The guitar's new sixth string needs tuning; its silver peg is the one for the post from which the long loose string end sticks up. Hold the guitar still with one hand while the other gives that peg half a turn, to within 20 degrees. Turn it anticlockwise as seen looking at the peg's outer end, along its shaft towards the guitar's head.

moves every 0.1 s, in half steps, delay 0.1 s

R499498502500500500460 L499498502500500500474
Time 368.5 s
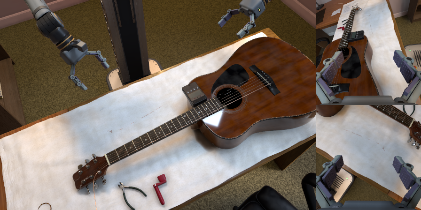C558 R440679396551578465442501418106e369624485 L562668440429548449458529586106e560620535

R499488493499502502460 L493488492501500498500
R505474478499504506460 L483472477504500497500
R511450454498508512460 L466446453506498497500
R516428431498512517460 L451424429511498497500
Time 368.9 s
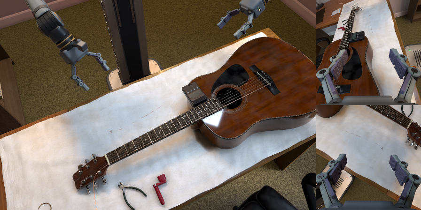C558 R441676393548580464441499419081e371625483 L560665437429550450458528586080e560620534

R518414414496516521460 L442410411512498495500
R520408406496518525460 L438402402514498494500
R521406403496520525468 L435402400514498494500
R521406403496520525500 L435402400514498494500
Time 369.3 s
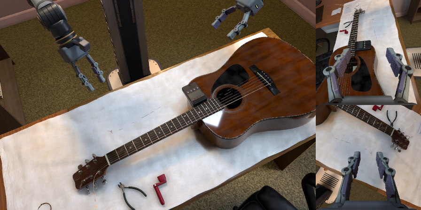C558 R444664380536584459435491424029e381630475 L552652424431555453458523588080e558623527

R522408401495520527500 L432404401514498494500
R522410401495520527500 L433406400515498492500
R523412399495520527500 L429408398515496492500
R523414399495520527500 L430410396515496492500
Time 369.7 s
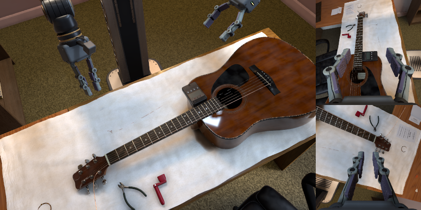C558 R448647361517587453429478433019e408632455 L540635404434563458458516589080e547625500

R524414398494520529500 L428412395515496492500
R525416396494520529500 L427414394515498492500
R526418394494520529500 L427416394515498492500
R527422392494520529500 L425420393515498492500
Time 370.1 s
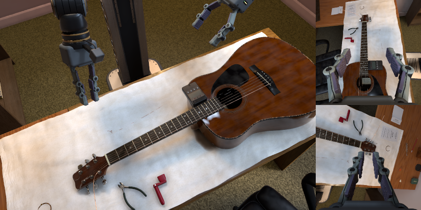C558 R452634343497587451426465443019e427622439 L528621386438569463457509590080e536616476

R526424390493520530500 L426422391515498492500
R526428390493522530500 L424426390515498492500
R525436400494518529500 L432434401513496493500
R520446418494516524500 L443448419510496494500
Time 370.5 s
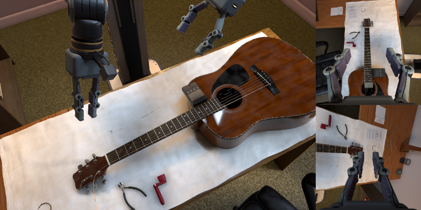C558 R456624327479584451426453452019e437607428 L517611370440574469457502590080e529602461

R513462448 L462466447
R506478476495504509500 L481480476502498496500
L496492495
hold
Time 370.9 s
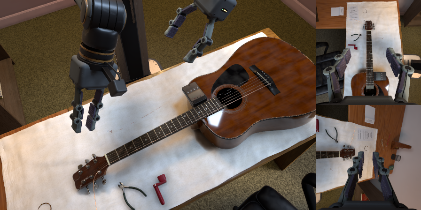C558 R458618317469581451428446457019e443588419 L511605360443577472456500590080e526586453

hold
hold
hold
hold
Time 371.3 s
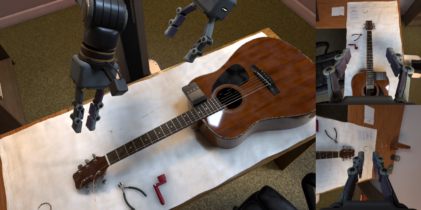C558 R458618317469581450428445457019e443587419 L511605360443577471456500590080e526586453

R498498508 L499498506
R497496510 L500496509
hold
hold
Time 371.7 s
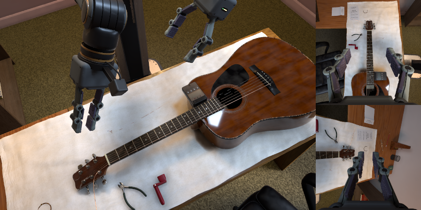C558 R458618318469581450428445457019e443588419 L511605360443577471456500590080e526586453

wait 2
R500498504 L498500504
R500504504e500496496 L498504504e504496497
R500512504e500504496 L498512504e504504497
R497520505e500514496 L500522504e504514497
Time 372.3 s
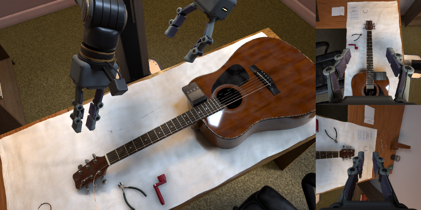C558 R458618318469581450428445457019e443589420 L511605360443577471455500590080e526587453

R498530504e500522496 L500530504e504524497
R498538504e500532496 L500540504e504534497
R500550504e500542496 L500550504e504542497
R499556506e501548498 L500558504e504548497
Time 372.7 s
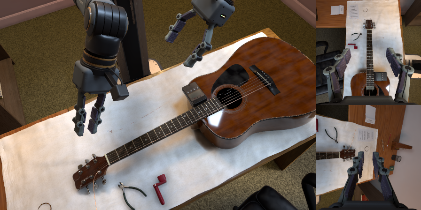C558 R458624317469581450428445457019e443596419 L511611360443577471456500590080e526594453

R499564506e501550498 L500564504e503552499
R499562506e499548497 L499562506e503552499
R500556504e499546497 L499558506e503548499
R498552504e500544496 L499552506e504544497
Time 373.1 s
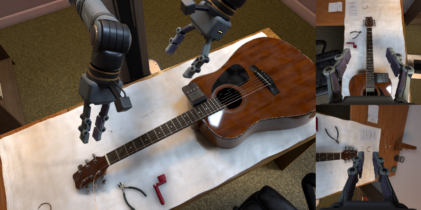C558 R458634318469581450428445457019e443603420 L511621360443577471456500590080e526601453

R498550504e500544496 L500550504e504544497
R497552505e500546496 L500552504e504546497
R499552506e500546496 L498552504e504546497
R500550504e502544496 L498552504e504544497
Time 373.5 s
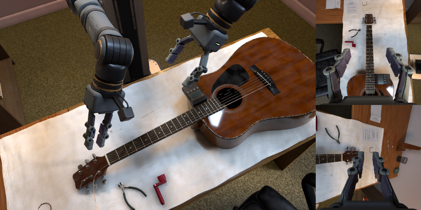C558 R458643318469581450428445457019e443612420 L511630360443577471456500590080e526610453

R500552504e502544496 L498552504e504546497
R500554504e500546496 L500554504e504548497
R500554504e500548496 L500554504e504548497
R498554504e500548496 L500556504e504550497
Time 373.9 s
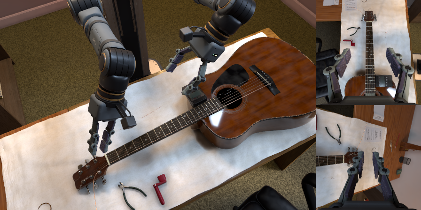C558 R458653318469581450428445457019e443624420 L511640360443577471456500590080e526622453

R498556504e499550497 L500556504e504550497
R497554505e499548497 L500554504e504550497
R499552506e501546498 L500552504e504546497
R500548504e502544496 L500550504e504544497
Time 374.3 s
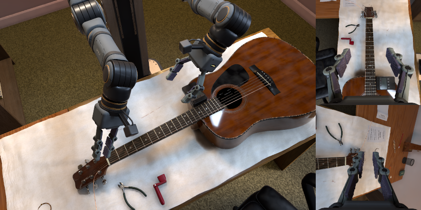C558 R458662318469581450428445457019e443631420 L511649360443577471456500590080e526629453

R500552504e502546496 L500552504e504546497
R500554504e500548496 L500554504e504550497
R498556504e499550497 L498556504e504550497
R498556504e499550497 L498556504e503550499
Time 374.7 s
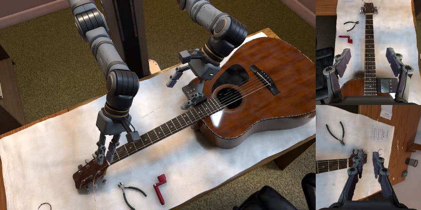C558 R458671318469581450428445457019e443640420 L511658360443577471456500590080e526638453

R498554504e499548497 L498556504e503550499
R500554504e499548497 L500554504e503550499
R500552504e502548496 L500554504e504548497
R500554504e501548498 L500554504e504550497
